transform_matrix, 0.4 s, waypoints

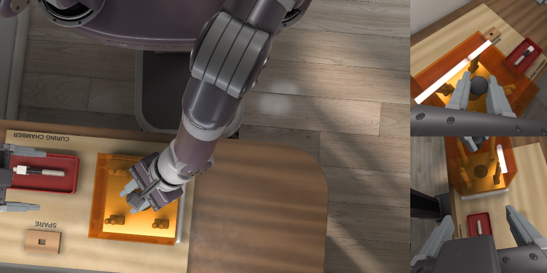R 409 -270 238, 5 58 -81, 100 -7 0, 93. L 444 -82 199, 36 -54 -76, -83 -55 0, 29. Base. Camera 433 64 1288, -11 0 -99, -1 100 0
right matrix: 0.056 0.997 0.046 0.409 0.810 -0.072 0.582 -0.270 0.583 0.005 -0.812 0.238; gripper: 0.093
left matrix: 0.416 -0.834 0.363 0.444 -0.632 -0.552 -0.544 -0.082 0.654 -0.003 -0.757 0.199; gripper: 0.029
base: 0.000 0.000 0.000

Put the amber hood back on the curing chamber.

right matrix: 0.055 0.997 0.046 0.408 0.810 -0.072 0.582 -0.270 0.583 0.005 -0.812 0.239
left matrix: 0.416 -0.834 0.362 0.444 -0.633 -0.552 -0.543 -0.083 0.653 -0.003 -0.758 0.198; gripper: 0.061
